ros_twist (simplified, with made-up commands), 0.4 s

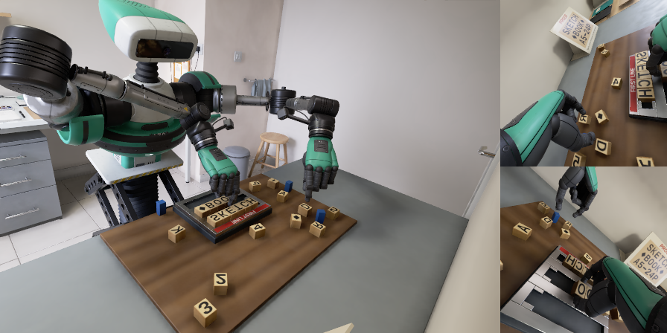R 456 6 53, 8 -2 -100, 100 1 8, 17, tips 15 25 124, 16 69 126, 6 45 63, -10 43 56, -22 42 51. L 608 146 99, 0 0 -100, -63 78 0, 23, tips 16 -20 125, 15 -74 126, 6 -43 74, -10 -40 66, -21 -39 60. Base. Camera 910 -423 429, -60 68 -41, 71 69 10

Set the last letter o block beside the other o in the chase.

right_twist: {linear: {x: -0.001, y: 0.001, z: 0.019}, angular: {x: 0.00, y: 0.00, z: 0.00}}
right_gripper: {position: 0.021}
right_thumb: {thumb_x: -0.001, thumb_y: -0.008, thumb_z: -0.001}
right_index: {index_x: -0.001, index_y: 0.003, index_z: 0.000}
right_middle: {middle_x: 0.000, middle_y: 0.000, middle_z: 0.000}
right_ring: {ring_x: 0.000, ring_y: 0.000, ring_z: 0.000}
right_little: {little_x: 0.000, little_y: 0.000, little_z: 0.000}
left_twist: {linear: {x: 0.000, y: -0.002, z: -0.001}, angular: {x: 0.00, y: 0.00, z: 0.00}}
left_gripper: {position: 0.023}
left_thumb: {thumb_x: 0.000, thumb_y: 0.000, thumb_z: 0.000}
left_index: {index_x: 0.000, index_y: 0.000, index_z: 0.000}
left_middle: {middle_x: 0.000, middle_y: 0.000, middle_z: 0.000}
left_ring: {ring_x: 0.000, ring_y: 0.000, ring_z: 0.000}
left_little: {little_x: 0.000, little_y: 0.000, little_z: 0.000}
cmd_vel: {linear: {x: 0.000, y: 0.000}, angular: {z: 0.000}}
